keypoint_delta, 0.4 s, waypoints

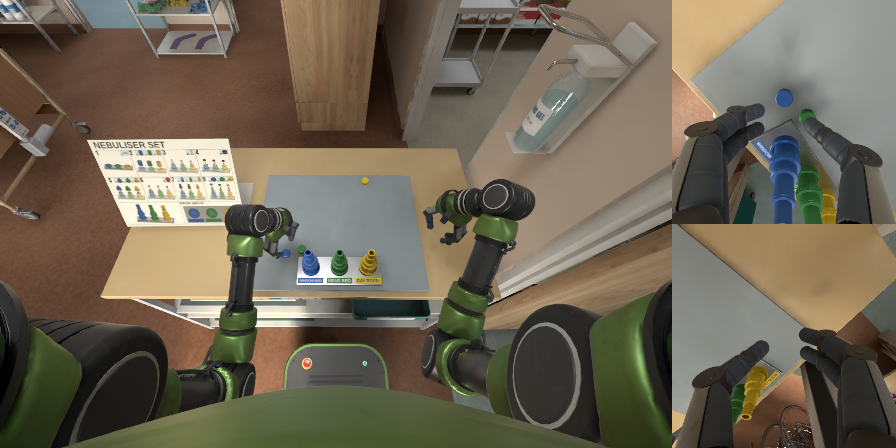R 288 660 355, 0 100 0, 70 0 -72, 33, tips 0 -25 146, 12 25 147, -12 25 147. L -159 740 351, -2 100 -4, 60 4 80, 43, tips 0 30 145, 12 -29 146, -12 -29 147. Base. Head 0 60. Camera 1652, 0 87 50, 100 0 0

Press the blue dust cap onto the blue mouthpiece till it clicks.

R499500500505500496499500504t500500500i500500500m500499500 L493506503497499498508500501t500500500i500500500m500499500 B500500500 E500500
